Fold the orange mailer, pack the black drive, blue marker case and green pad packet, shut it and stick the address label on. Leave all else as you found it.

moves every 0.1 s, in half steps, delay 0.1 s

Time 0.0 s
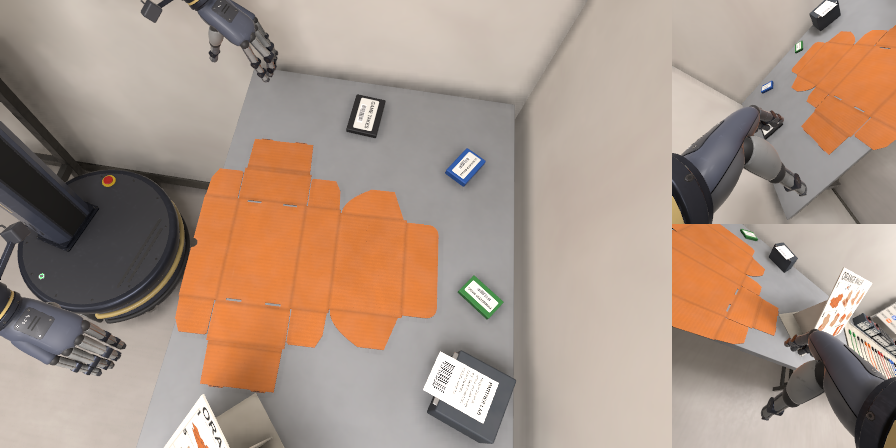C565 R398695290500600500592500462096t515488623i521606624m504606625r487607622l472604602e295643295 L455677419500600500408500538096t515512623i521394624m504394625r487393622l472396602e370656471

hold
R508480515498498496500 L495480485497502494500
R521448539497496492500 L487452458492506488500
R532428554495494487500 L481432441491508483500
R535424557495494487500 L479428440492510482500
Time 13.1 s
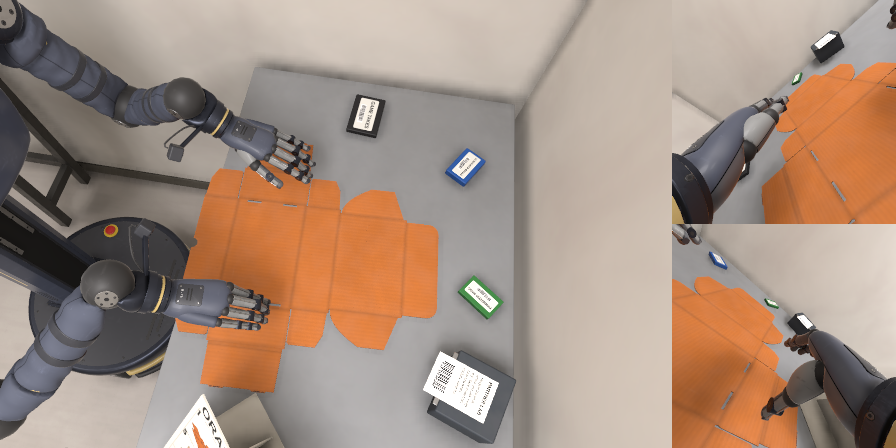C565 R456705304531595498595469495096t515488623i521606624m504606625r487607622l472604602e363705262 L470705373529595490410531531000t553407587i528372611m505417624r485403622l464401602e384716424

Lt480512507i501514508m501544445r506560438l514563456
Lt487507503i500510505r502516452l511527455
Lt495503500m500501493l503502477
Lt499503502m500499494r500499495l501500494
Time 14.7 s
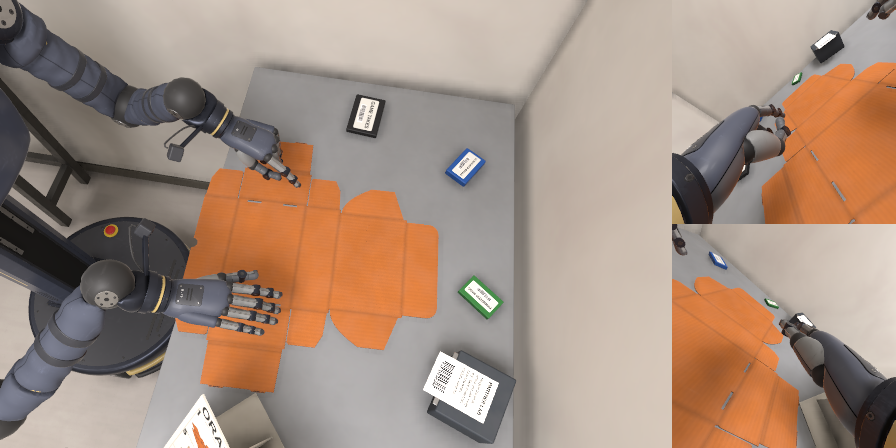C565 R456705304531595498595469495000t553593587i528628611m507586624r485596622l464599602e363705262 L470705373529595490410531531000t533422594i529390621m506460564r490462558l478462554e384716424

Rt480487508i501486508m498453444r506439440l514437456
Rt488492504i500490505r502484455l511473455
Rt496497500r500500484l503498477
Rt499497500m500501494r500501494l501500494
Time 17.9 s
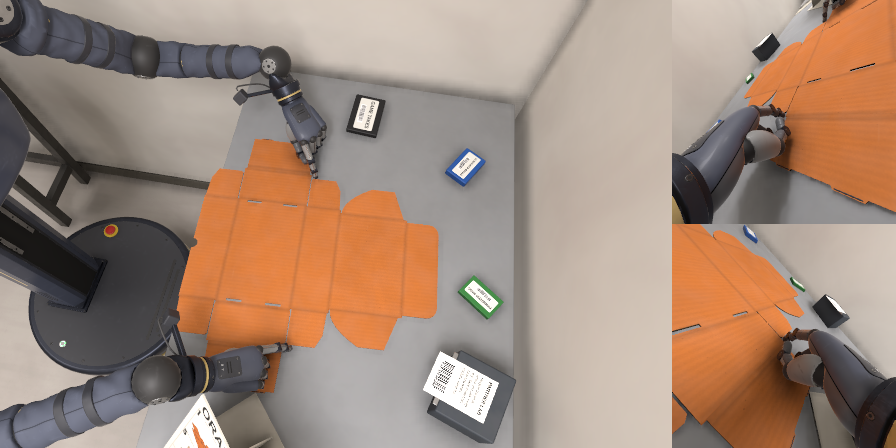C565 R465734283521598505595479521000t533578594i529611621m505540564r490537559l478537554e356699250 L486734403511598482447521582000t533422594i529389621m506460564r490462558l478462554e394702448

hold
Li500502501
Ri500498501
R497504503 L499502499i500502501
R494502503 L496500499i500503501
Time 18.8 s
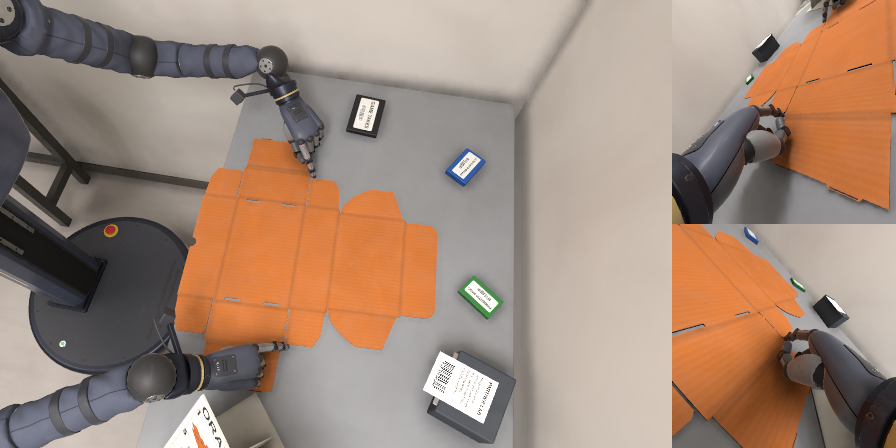C565 R461734284521598505595478521000t533578594i528612621m505540564r490537559l478537554e353700249 L483734404512598482447521582000t533422594i528389621m506460564r490462558l478462554e391703450

R455502516500502503500i502496502 L468502514i501503502
R455502516500502503500 L468502514501504501500e475506512
R455502519i502496501 L467502513
R454502517499502501500 L468502511500504500500i502502501
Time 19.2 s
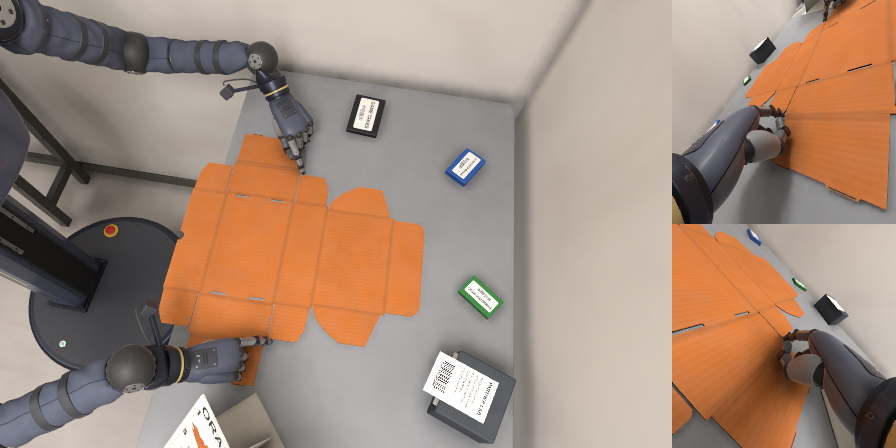C565 R452734288521598504596479519000t533578594i529611621m505540564r490537559l478537554e345701248 L477734406512598482449521583000t533422594i528389622m506460564r490462558l478462554e385704453

R454502517 L467504513501506501500
R455502519501502501500i501495501 L467504513501506501500i502502500
R455504519501502501500 L467502513
R457504517499502501500i502496501 L468502511501504501500i502502500
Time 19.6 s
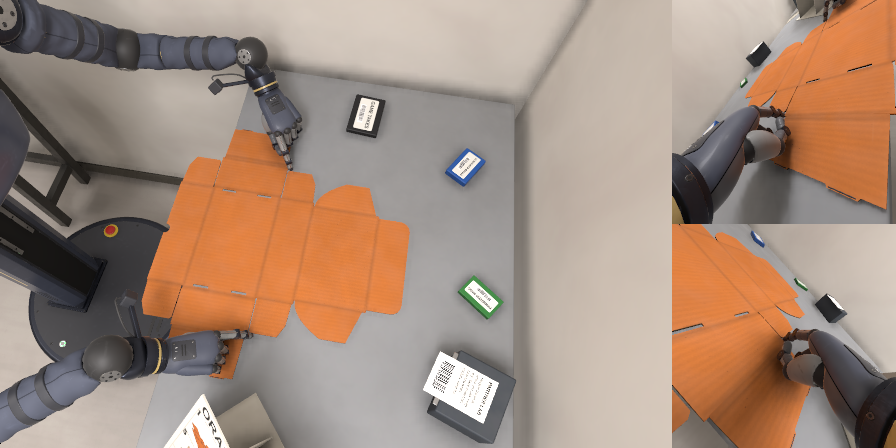C565 R443734291521598504596478516000t533578594i529609621m505540564r490537559l478537554e337703248 L470734409511598481451522584000t533422594i528389621m506460564r490462558l478462554e379705457

R462502514499502501500 L472502510501504501500i502504501
R471502511i502495502 L479502508501504501500
R482504508500500503500 L487502505
Ri501496502
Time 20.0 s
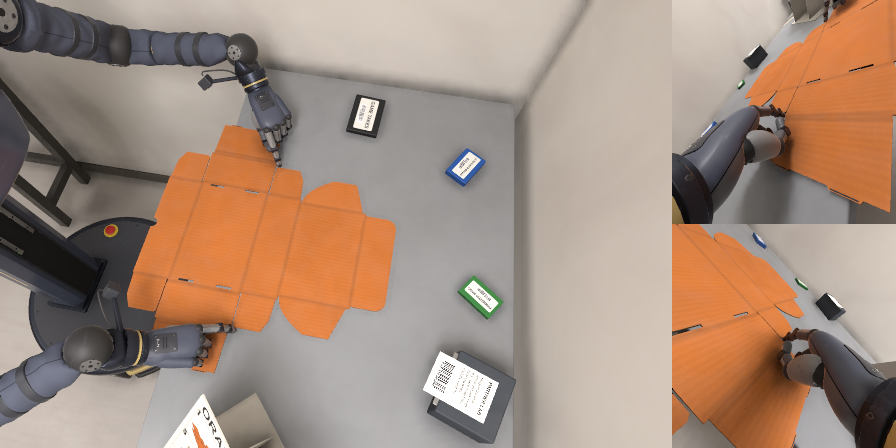C565 R436734293522598503596478515000t533578594i529609621m505540564r490537559l478537554e332703248 L465734411511598481452521585000t533422594i529390621m506460564r490462558l478462554e375704459

Ri501497502 Li501503501
hold
R499502501i501497501
R497490503499496504500i501496501 L506484500497492497500
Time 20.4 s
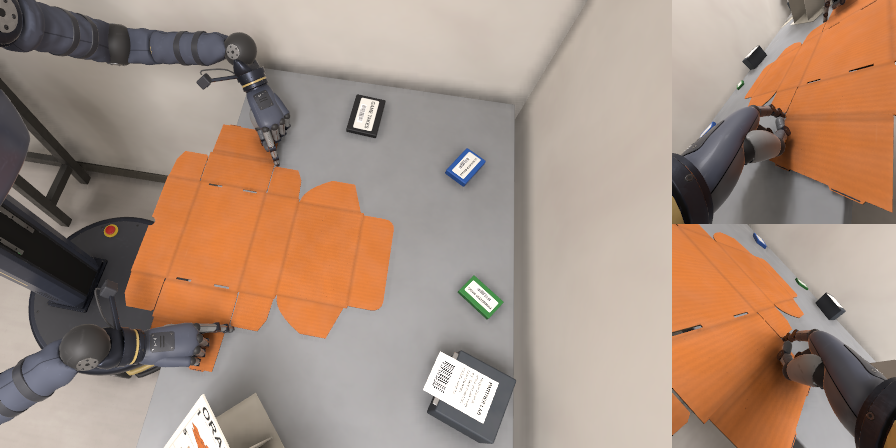C565 R435734294522598503596478515000t533578594i529609622m505540564r490537559l478537554e332703248 L465734411511598481452521585000t533422594i529391621m506460564r490462558l478462554e375704459

R497472506499490504500 L514458499493478493500
R492464517497488503500i500498500 L525448499490472490500i500499500
R483472530497488503500i499502499 L538458500488472492500i499497499
R471482549499484504500i499504499 L552472502488472492500
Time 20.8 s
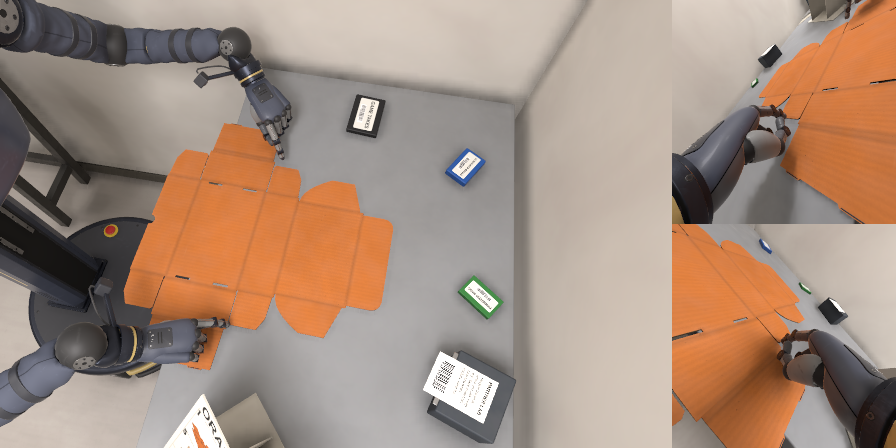C565 R434729296519598503596481521000t533578594i530606623m505540564r490537559l478537554e335701246 L469726411518596478441529575000t533422594i530392622m506460564r490462558l478462554e374706458

R463486567499480504500i499504499 L564482505488470489500
R456488577499478504500 L548490504491476492500
R455490578497476506500
R455492578497476506500
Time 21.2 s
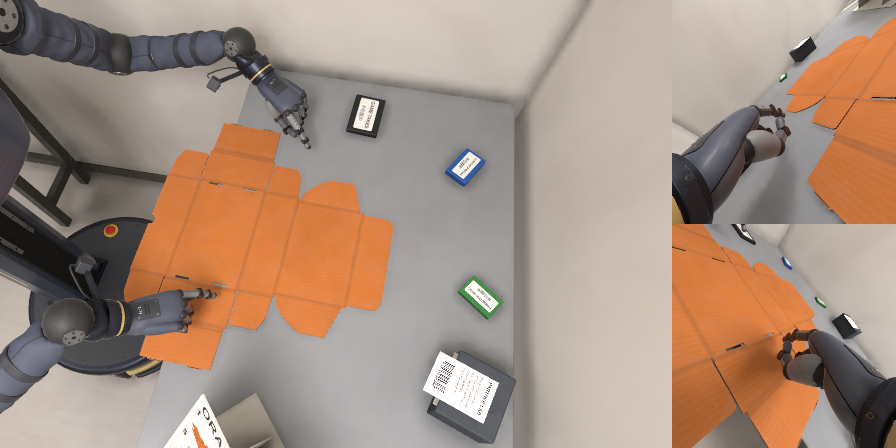C565 R425726311515599505592484536000t533578594i529610622m505540564r490537559l478537554e337703249 L480722412528593475430537561000t533422594i529390621m506460564r490462558l478462554e377707454

R458492578499478507500
R463498581500478506500
R469506583499478504500
R472510586497478506500 L500500500
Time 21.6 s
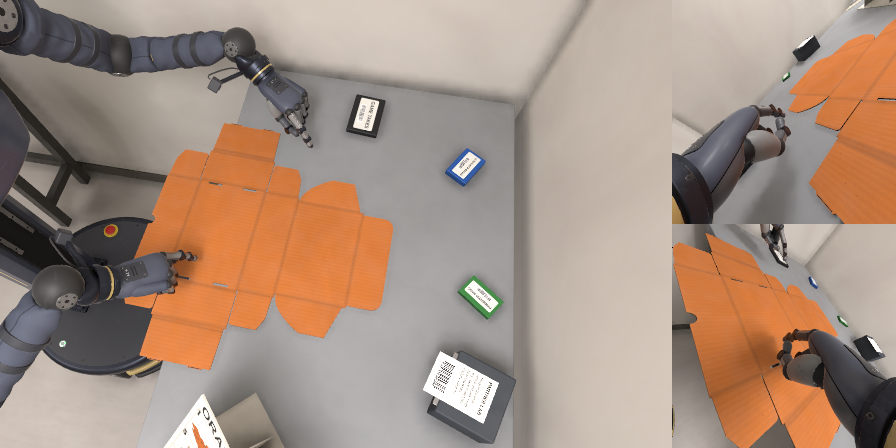C565 R416725328511599505585488551000t533578594i529610622m505540564r490537559l478537554e343708256 L480722412528593476430537561000t533422594i529390621m506460564r490462558l478462554e376707454

R478514586497476506500
R485510560499484504500
R494504524501494501500
hold
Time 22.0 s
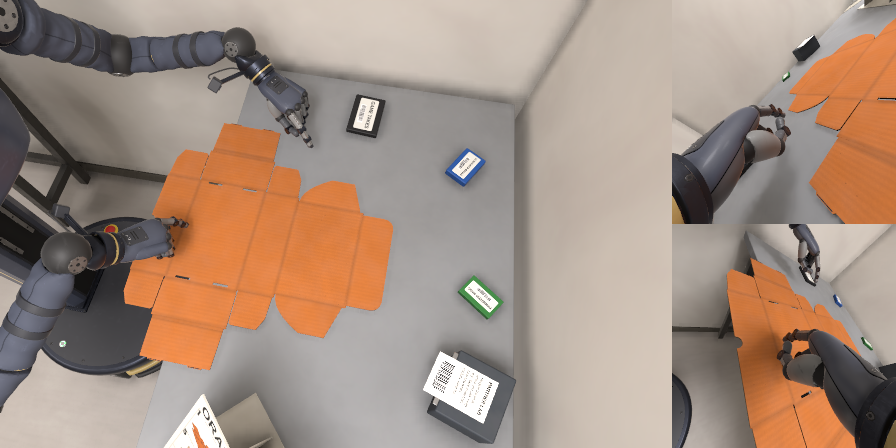C565 R411727343507600505578492562000t533578594i529610622m505540564r490537559l478537554e348712264 L480722412528593476430537561000t533422594i529390621m506460564r490462558l478462554e376707454

hold
R500500500
hold
Li500499500
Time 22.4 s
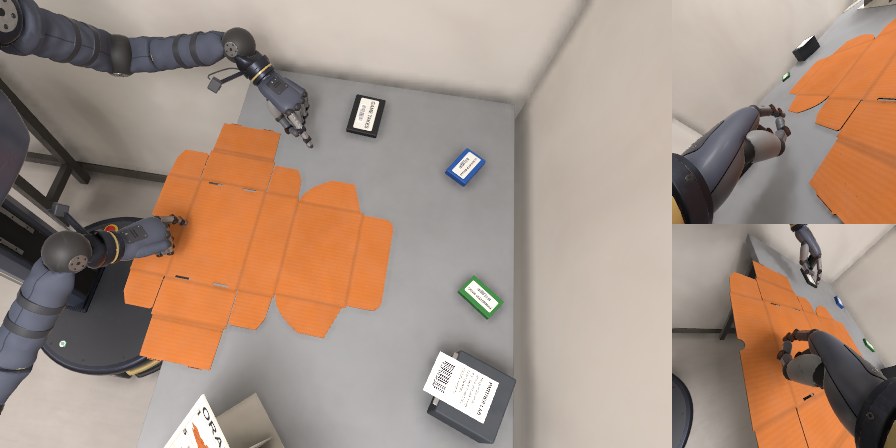C565 R411727343507600506578491562000t533578594i529610622m505540564r490537559l478537554e348712264 L480722412528593476430537561000t533422594i529390621m506460564r490462558l478462554e376707454

Lt507496499i500492496m500502509r500500502
Lt516489496i499481489m499491542r500502523l501503508
Lt520483490i498476484m499443561r496472557l496491537
Lt516480482i498478482m498394532r493415551l486450549
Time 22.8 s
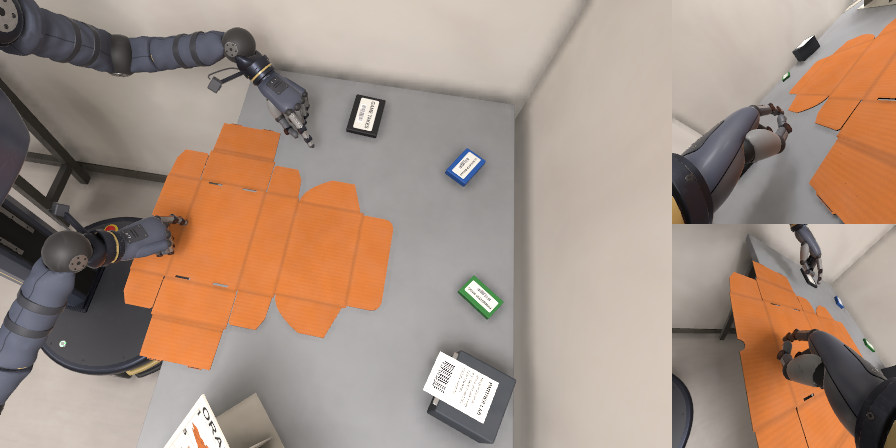C565 R411727343507600506578491562000t533578594i529610622m505540564r490537559l478537554e348712264 L480722412528593476430537561000t544415593i529377614m506460593r491466573l479465560e376707454

Lt508483481i498486487m500398494r492395513l479420525
Li499492492m501442475r496423482l485429496
Lt498496496i500496496l496465484
Lt499499500m500496495r500491492l501490492
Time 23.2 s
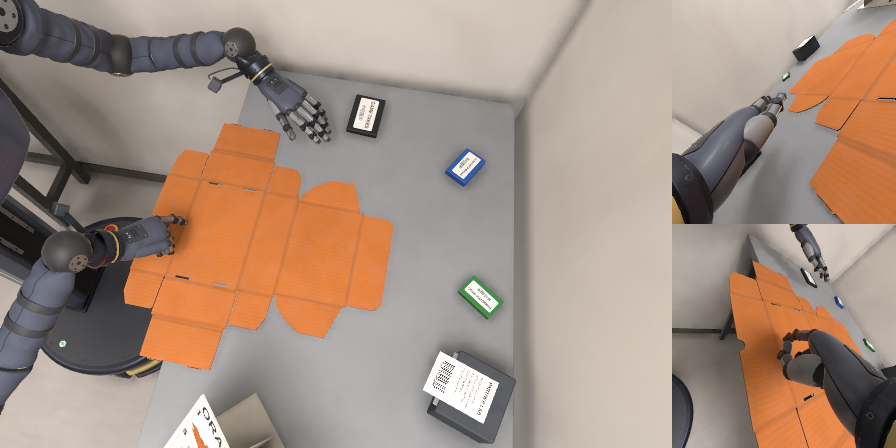C565 R411727343507600506578491562000t533578594i529610622m505540564r490537559l478537554e348712264 L480722412528593476430537561028t557396573i527357597m504348604r482358601l459384592e376707454

R500502500 L501508501500502500500t499500501l501493493
R500510500 L509530505500508500500m500499499l500495495
R500518500 L514550508500516500500t498500500r500500499
R500520500 L517560508500518500500t499500500
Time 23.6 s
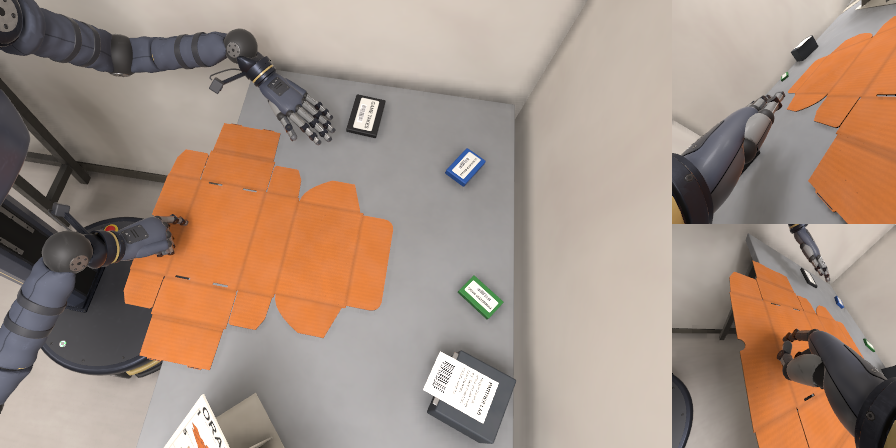C565 R411729343507600506578491562000t533578594i529610622m505540564r490537559l478537554e347712264 L481727412527593474433537564029t556396574i527357597m504347602r482355598l460378586e378707454

R500518500 L519558504499518499500
R499518499 L517552497499516499500t501500500
R499518499 L515542490500516500500
L515530478500514500500
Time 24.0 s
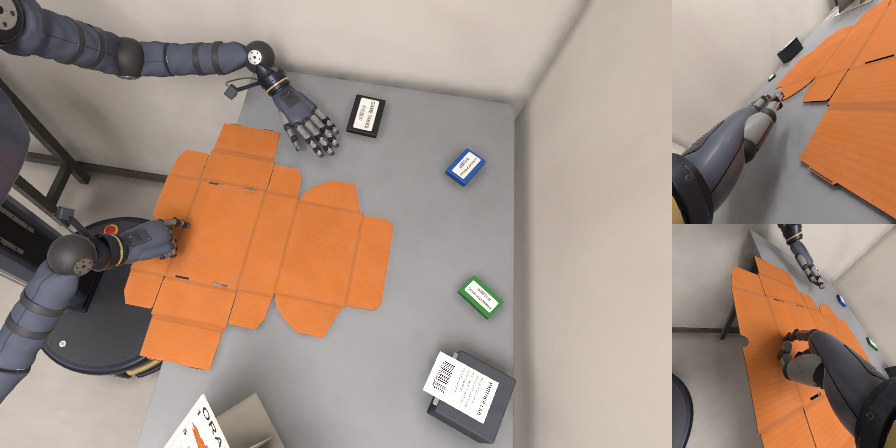C565 R411732343507600506578490562000t533578594i529611621m505540564r490537559l478537554e345712263 L485739413524592470442538572029t555396574i527357597m504347602r482355597l460377585e384707450

Ri500499500 L514518470500514500500
L517508458500516500500t501500500
Ri500498500 L518502451500516500500
L521500448500516500500t501501500
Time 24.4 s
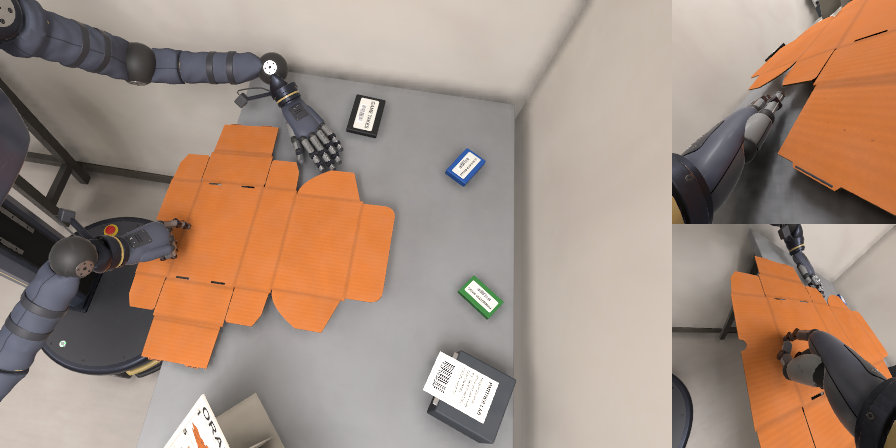C565 R411733343508600506578490562000t533578594i529611621m505540564r490537559l478537554e344712263 L488742405520592468451538579029t556396574i527357597m504347602r482355597l460377585e392705444

L522500450501518501500t499500500
Ri500497501 L525500449501518499500
L523500448500518500500
Ri500497502 L523498448500518500500
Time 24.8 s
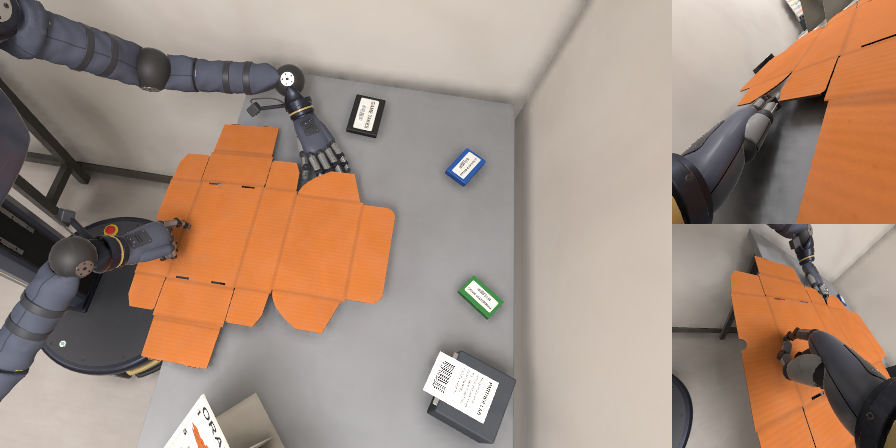C565 R411733343508600506578490562000t533578594i529611620m505540564r490537559l478537554e344712263 L493743394516593466462538585030t556396574i527357597m504347602r482355597l460377585e403701436

R503496500i500496502 L521498454500516500500t501500500
R506478503501508496500 L512498473t501500500
R513466507504514493500 Lt499500500
R523472510505516491500i500501500 Lt499500500
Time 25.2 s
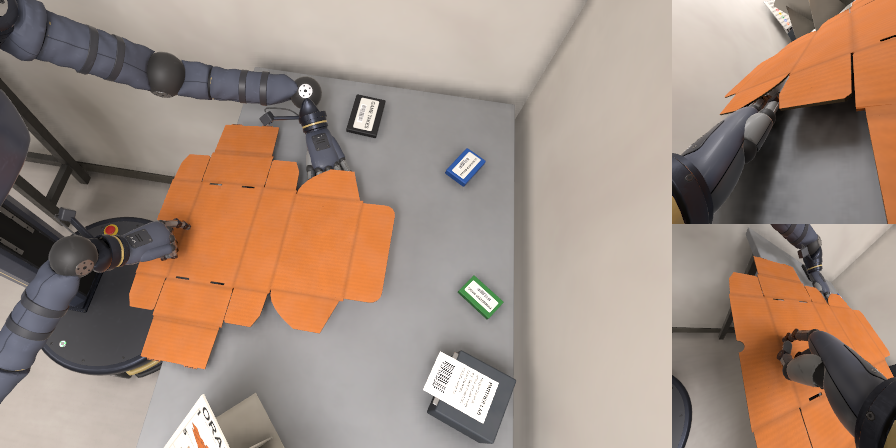C565 R412731343509599507580488559000t533578594i529607622m505540564r490537559l478537554e345713265 L497743386512593465470537588029t557396574i527357597m504347602r482355597l460377585e409697431

R537486516505516491500i500502499
R549502518505516491500i500502499
R556508522505518488500
R556512525507520487500 L500500500
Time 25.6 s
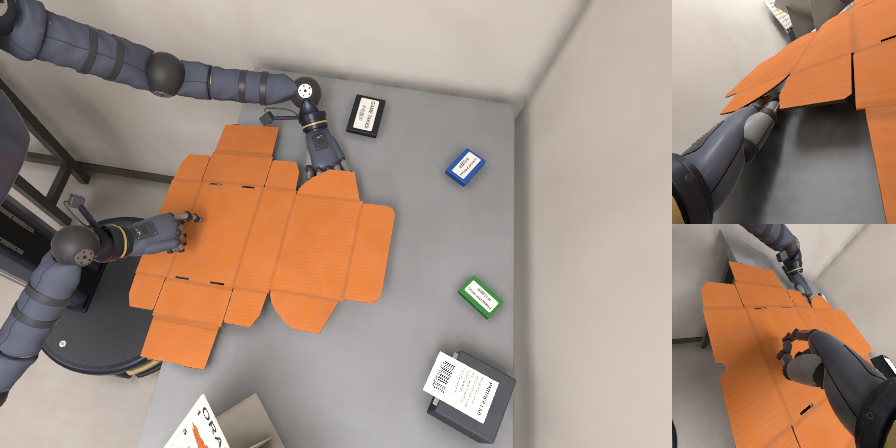C565 R422728347517598509585481548000t533578594i529609621m505540564r490537559l478537554e347716273 L496742386512593465470538588029t556396574i527357597m504347602r482355597l460377585e409697431

R548516522505516488500
R527520512503510494500
R509522502
R500524500
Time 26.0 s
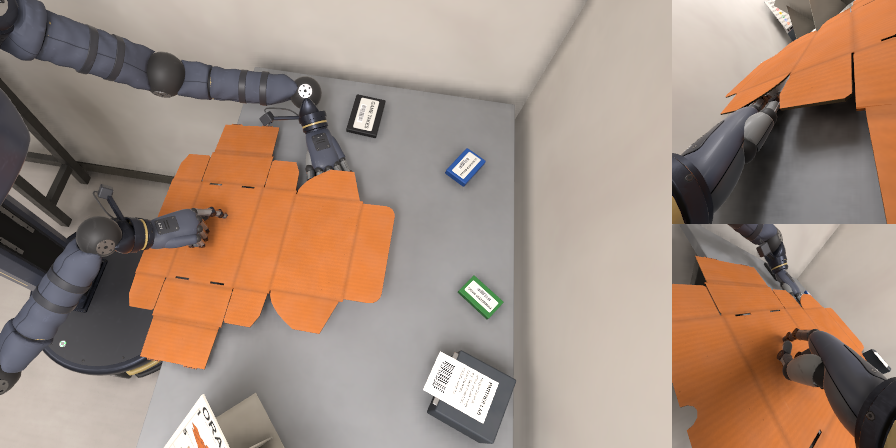C565 R430732351523597510589475539000t533578594i529610621m505540564r490537559l478537554e347718279 L496742386512593465470538588029t556396574i527357597m504347602r482355597l460377585e409697431

R499524499 L499492499500502500500
R499518499 L493476496503506500500
L487458493506508500500
L478444491509510502500
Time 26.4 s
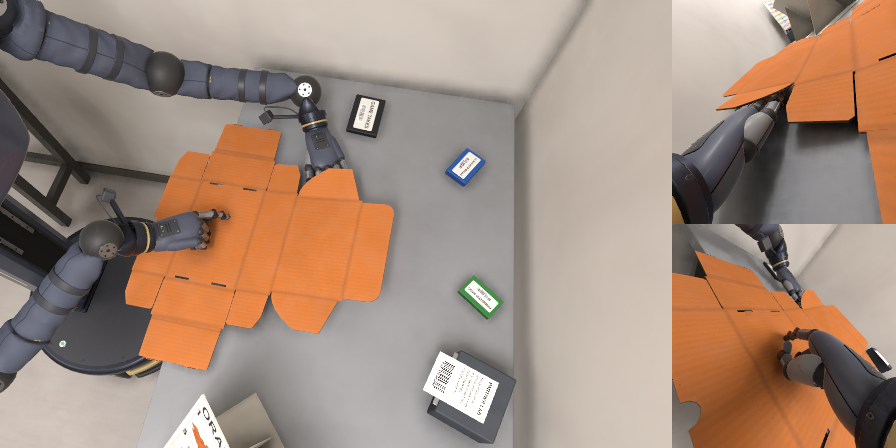C565 R430734351525596512588472538000t533578594i529613620m505540564r490537559l478537554e345718279 L495739386511593465472536589029t556396574i527357597m504347602r482355597l460377585e409697432

Ri500497502 L470438491509512502500t501500500
L467438491509514502500t502500500
Ri501495503 L464444491509518502500
Ri501493503 L466446496509522502500t504500498
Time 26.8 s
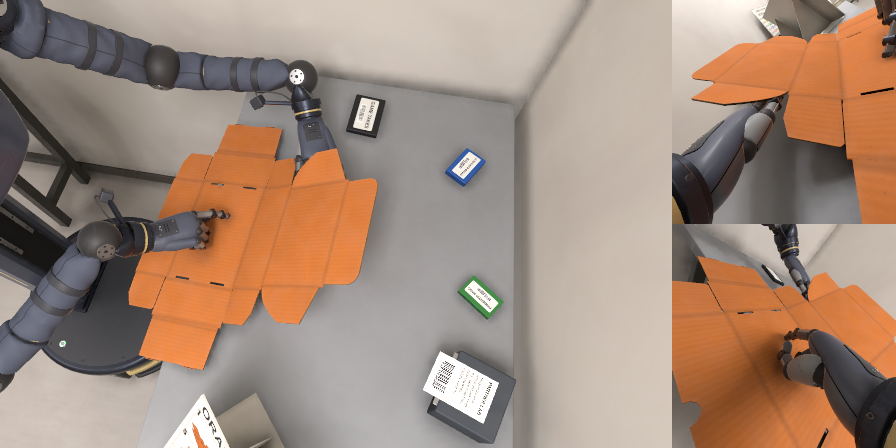C565 R430733351527596512588470538000t533578594i528615620m505540564r490537559l478537554e344718278 L489726384507595471480530593029t553396576i527357597m504347602r482355597l460377585e408696437

Ri502493503 L468450503509528502500t503500498
L468456511511532502500t503500498
Ri501493503 L467460518513532501500
Ri501493503 L467458518511532500500t504501498
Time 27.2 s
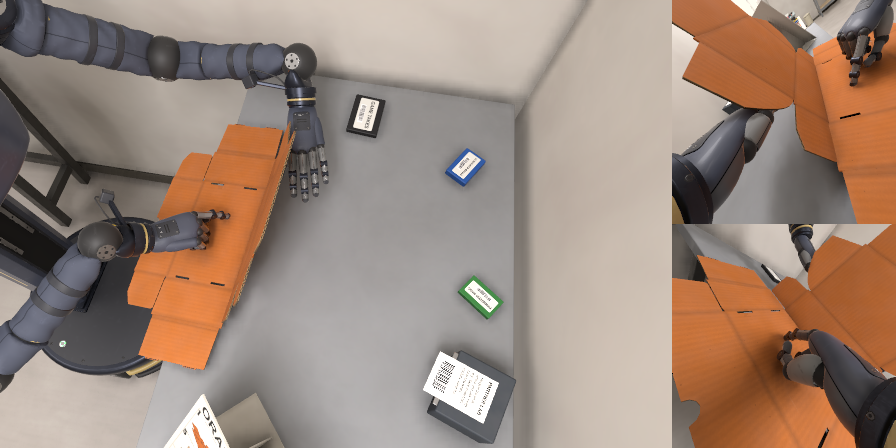C565 R430734351526596512588471538000t533578594i530613620m505540564r490537559l478537554e345718278 L481716385500598478499522598028t552395575i527357597m504347602r482355597l460377585e411691440

Ri500493503 L468460517511534500500t505501498
L467462513511534500500t507502499
Ri499494502 L462468511511532500500
Ri498494502 L455474513511526500500e501482528
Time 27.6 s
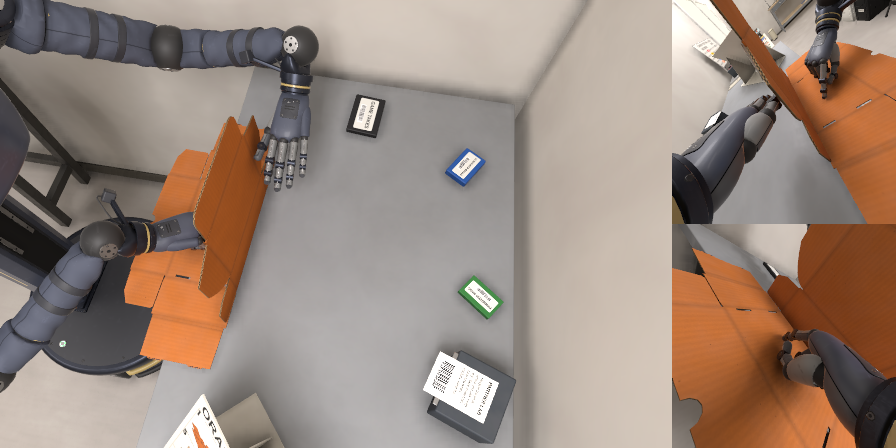C565 R430735351525596512588472538000t533578594i531612621m505540564r490537559l478537554e345718279 L473708389497599487523513596029t555395573i527357597m504347602r482355597l460377585e414687441

Re508498494 L447484513511518502500e491478548
Ri497493502 L433498517509504508500t503501500e475492556
L426508516508494512500e462508552
Ri497492502 L428514516509492514500
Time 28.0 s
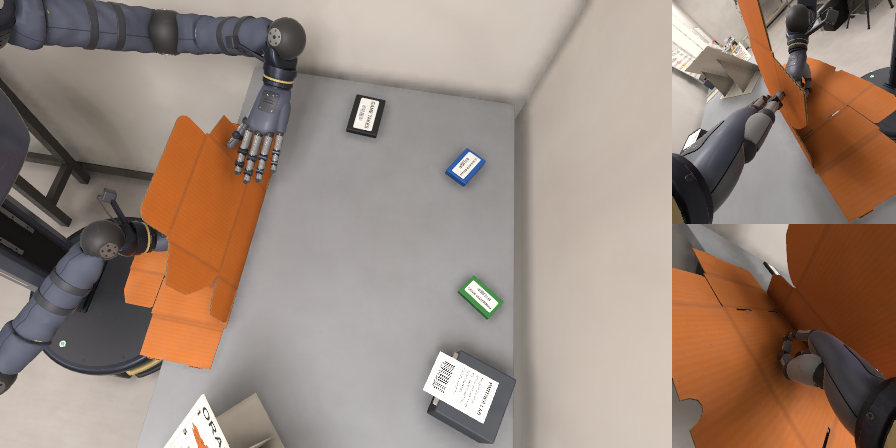C565 R430734351525596511588473539000t533578594i530611621m505540564r490537559l478537554e346718278 L460705392493600495532507595030t558396574i527357597m504347602r482355597l460377585e409685452

Ri498491502 L438518514508492512500t503502500
Ri498491502 L449520510506492511500t502501501
L470514505505496507500t500501501
Ri498491503 L515494495497504497500t502501501
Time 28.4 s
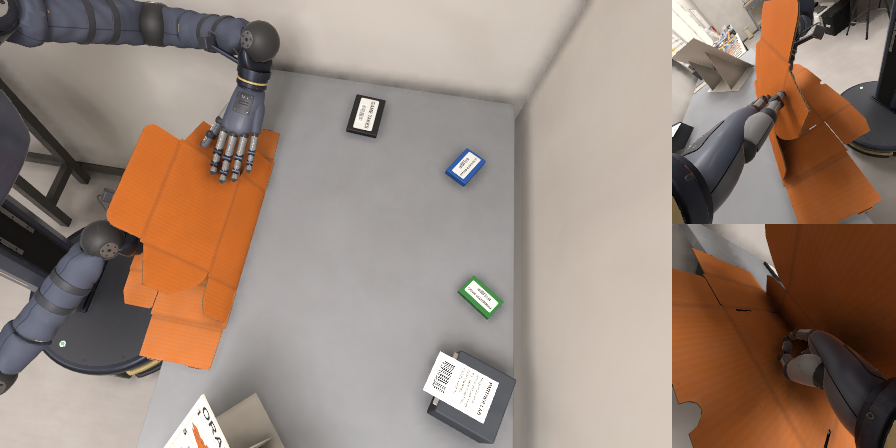C565 R430734351525596511588473539000t533578594i529609621m505540564r490537559l478537554e346718278 L447709395485599500525504597030t559397574i527357597m504347602r482355597l460377585e402687458

Ri498491503 L559478486491508489500t500500501
L579478483491510486500
L580486481491510486500t498499500
Ri498491503 L574496482490504488500t498499500
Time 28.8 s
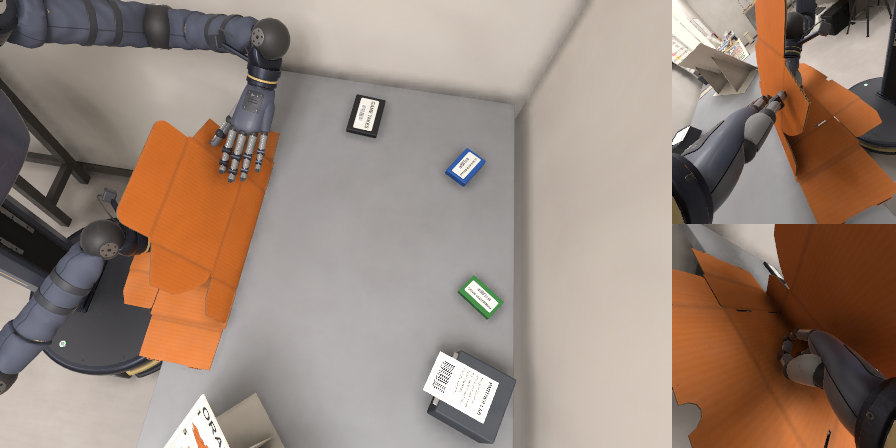C565 R430734351525596511588473539000t533578594i529609621m505540564r490537559l478537554e346718278 L462705392493600495532508594030t558397575i527357597m504347602r482355597l460377585e411684450

L564506483490496490500
L552516488490484496500
Ri498492503 L541522491492476500500t501500500
L531528490492474500500t501500500
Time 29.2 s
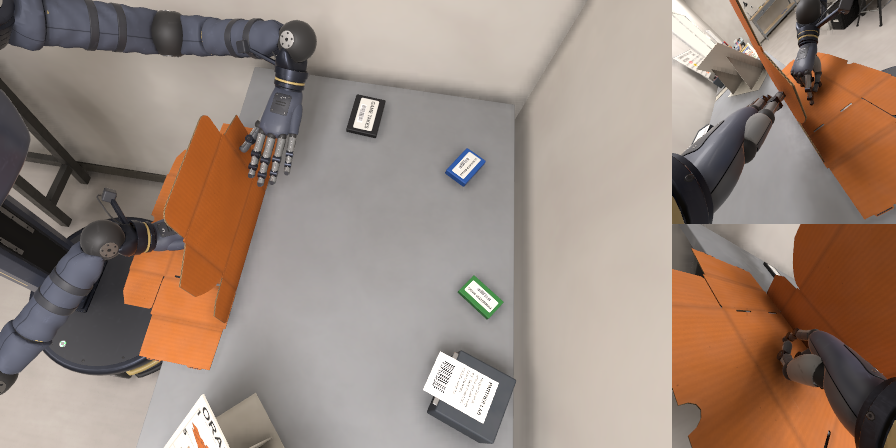C565 R430734351525596511588473539000t533578594i529609621m505540564r490537559l478537554e346718278 L473707389496599487526513596029t556396574i527357597m504347602r482355597l460377585e415683445

Ri498493503 L525530491492474500500t499500500
L522530491492476500500
Ri498494502 L524526500493480499500e487520493
L535520530496482499500
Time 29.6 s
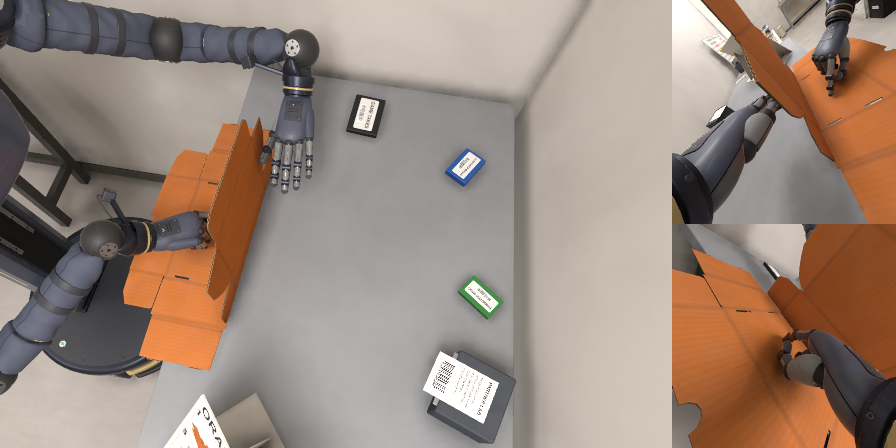C565 R430734351525596511588472539000t533578594i529609622m505540564r490537559l478537554e346718278 L478713387498598481508519598029t555396574i527357597m504347602r482355597l460377585e412687444

L546516559499484499500t499500500
L554512572500484500500
L552514570500486500500t501500500
L554512569500486500500
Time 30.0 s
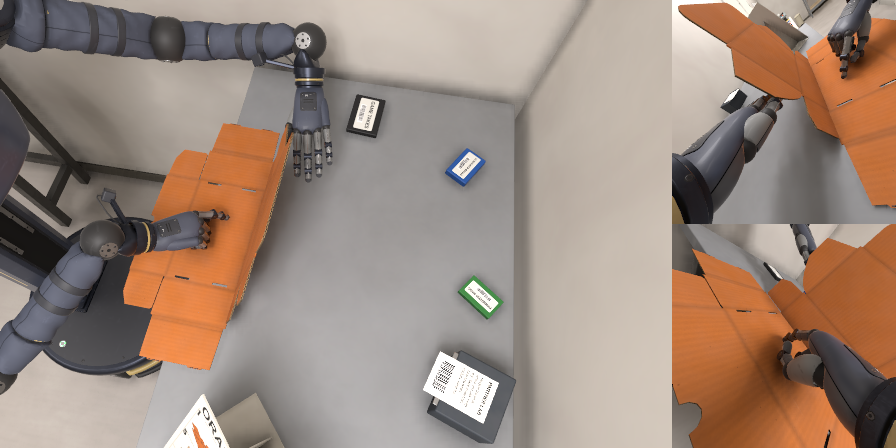C565 R430734351525596511588472539000t533578594i528609622m505540564r490537559l478537554e346718278 L488716400501598479495521598029t554396574i527357597m504347602r482355597l460377585e415683444

Ri499494502 L546510559501486499500
L527506533
Ri499495502 L507502510
L500500500500500500500
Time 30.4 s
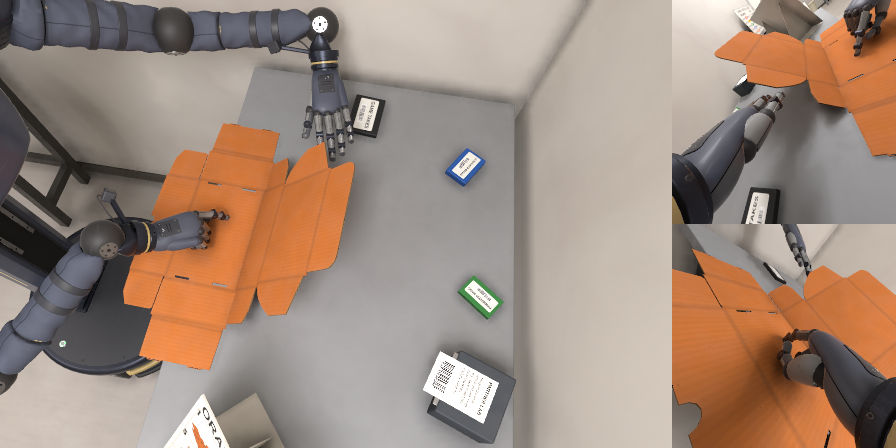C565 R430734351525596511588472539000t533578594i529609622m505540564r490537559l478537554e346718278 L496718410503598479488521597029t556396574i527357597m504347602r482355597l460377585e418679444

hold
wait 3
L501502499
hold
L503502500
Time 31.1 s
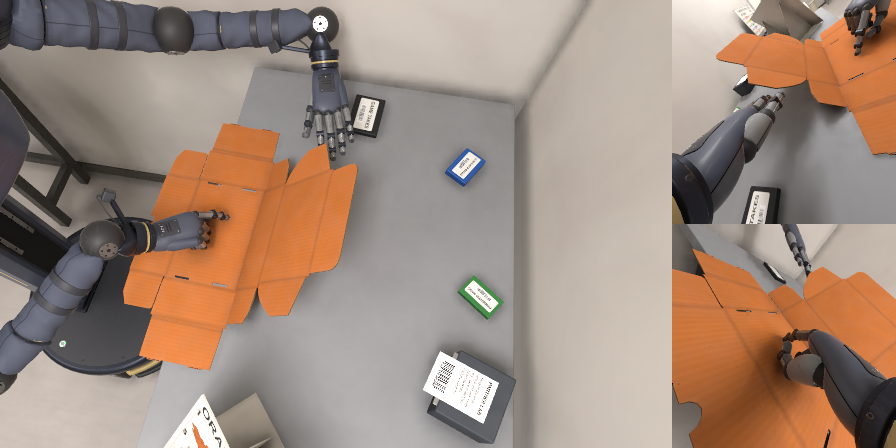C565 R430734351525596511588472539000t533578594i529610622m505540564r490537559l478537554e346718278 L496718410502598479488521597029t556396574i527357597m504347602r482355597l460377585e418679444

Ri498495501
hold
hold
R503508494495492506500 L483508503498490496500
R508504488492480509500i499494502 L459520511497478492500
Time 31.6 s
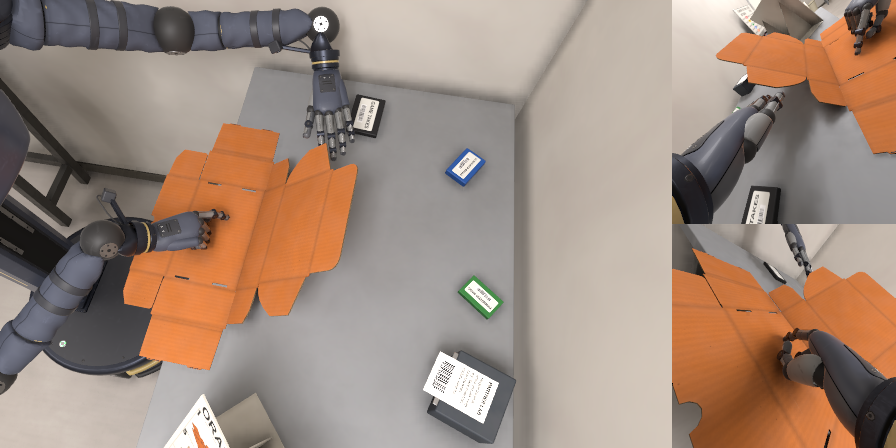C565 R430734351525596511588473539000t533578594i528610621m505540564r490537559l478537554e347718277 L496718410503598479488521597029t556396574i527357597m504347602r482355597l460377585e415682446

R509502484489472509500 L437528518492472488500
R511502485488468510500i499494502 L424526514488470486500
R514502485488468510500 L412524506487470485500
R515502484489468512500i499493503 L402522500484472485500
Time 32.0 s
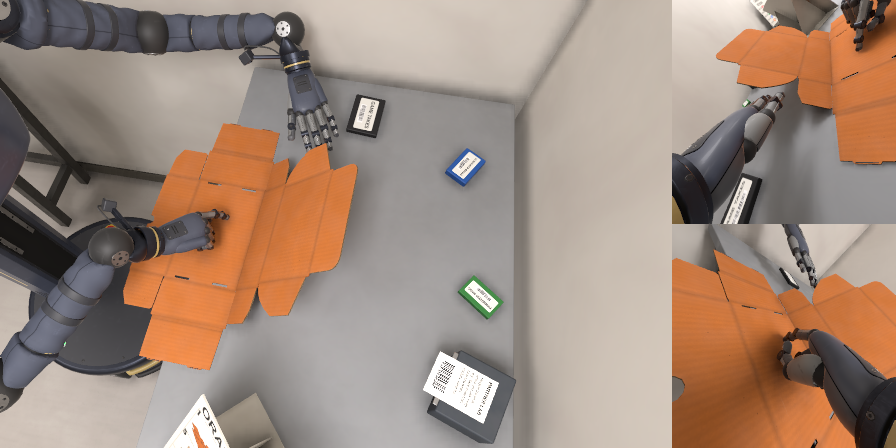C565 R432733349519598509578479559000t533578594i528609621m505540564r490537559l478537554e357711269 L482724412517595476470529591029t556396574i527357597m504347602r482355597l460377585e389696461

R514502485488468513500 L396518494482476487500
R515502487486466512500i499494503 L395516493481478485500
R517502488486466512500i499494502 L396514488481482485500
R517504488486468512500 L395512484481484488500
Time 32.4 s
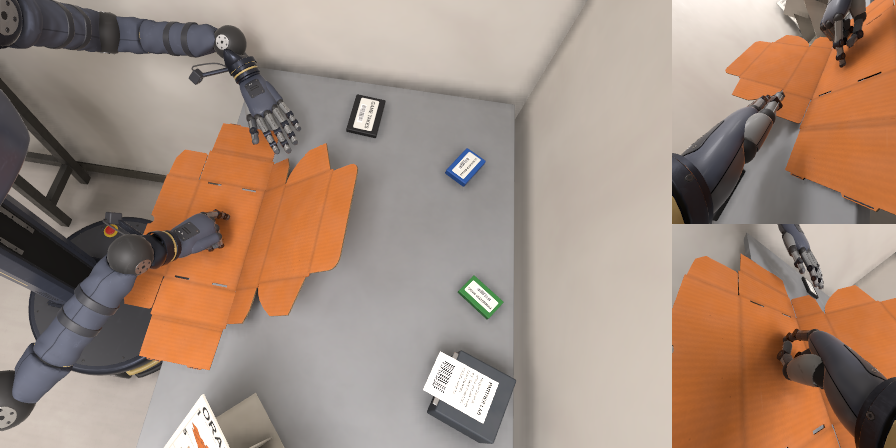C565 R436732347511599506562488577000t533578594i528610622m505540564r490537559l478537554e368703264 L460727411533589468459544580029t556396574i527357597m504347602r482355597l460377585e357704466

R517504491488468510500i500494502 L396510483480488489500
R517504491488468510500i500494502 L396510483480490489500
R517504494485466510500 L396508483481490491500
R515504495485466510500 L397508481481492494500
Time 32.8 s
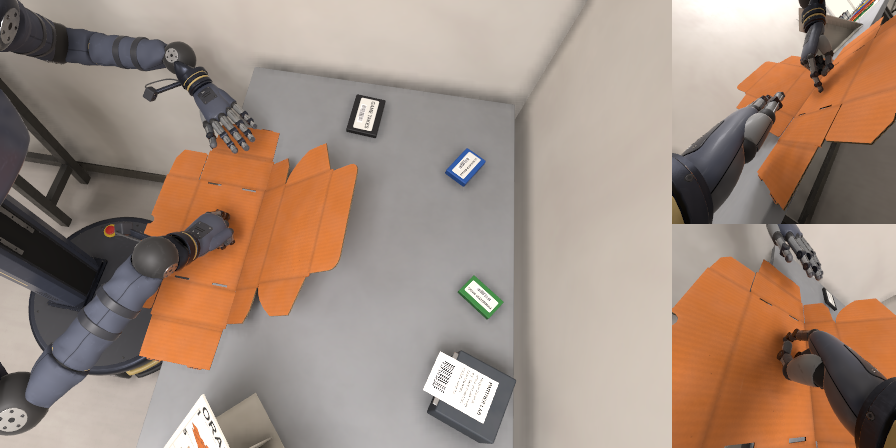C565 R439730345505600501543497590000t533578594i528610621m505540564r490537559l478537554e378697265 L437728406544580459456559568029t556396574i527357597m504347602r482355597l460377585e327705457

R515504495485466510500 L399508483481492494500
R517504497485466510500i501493502 L399508486481494494500
R513506498488474508500 L396508488483494495500e394458435
L396508491481494496500e403444446
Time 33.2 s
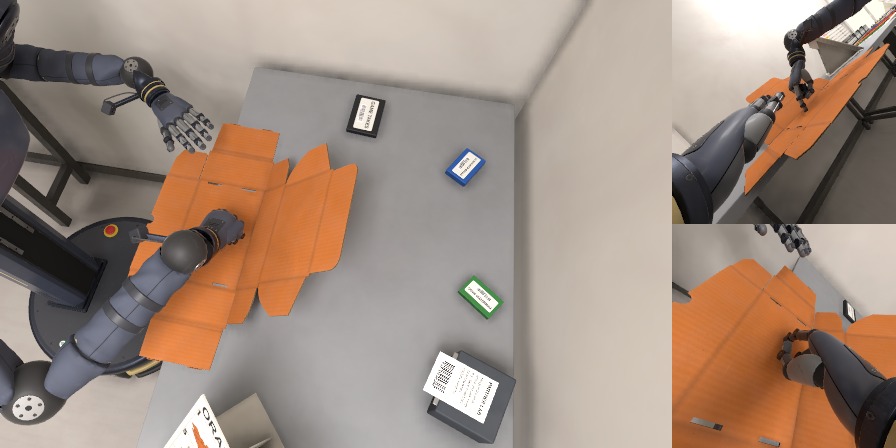C565 R444729345500600494519506598000t533578594i528610621m505540564r490537559l478537554e387691269 L412729402552570451456571555029t556396574i527357597m504347602r482355597l460377585e302699441

R497510497494496503500i501493502 L394508497481494496500e411442434
R496510496 L395506501481492496500e421442421
Ri502493503 L419504502486492498500e447456437
L463502501
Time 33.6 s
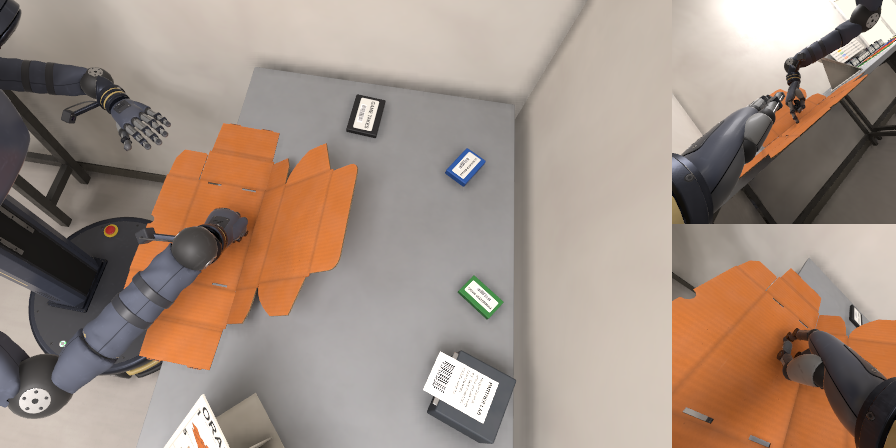C565 R444729345499600494518506598000t533578594i528610621m505540564r490537559l478537554e387691269 L392729402557563447455578544029t556396574i527357597m504347602r482355597l460377585e285687426

Ri502492503
Ri502492502 L503502500500502500500
Ri502493502
Ri501493502
